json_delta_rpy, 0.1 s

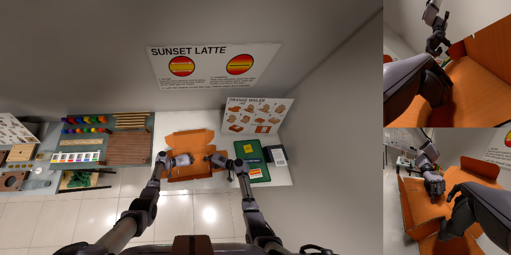R 313 -116 68, -3 45 -89, 62 71 33, 29, tips 15 16 108, 24 77 110, 5 44 74, -11 40 66, -27 37 60. L 331 -4 14, 16 -51 -84, -7 85 -53, 0, tips 21 -44 80, 20 -48 125, 5 -44 74, -11 -40 66, -27 -37 60. Base. Camera 217 -1 976, 36 -1 -93, -2 -100 0

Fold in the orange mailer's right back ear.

{"right": {"position": {"x": 11.8, "y": -18.9, "z": -3.4}, "rotation": {"roll": -0.7, "pitch": 1.2, "yaw": -2.2}, "thumb": {"thumb_x": -0.1, "thumb_y": -1.0, "thumb_z": 0.1}}}
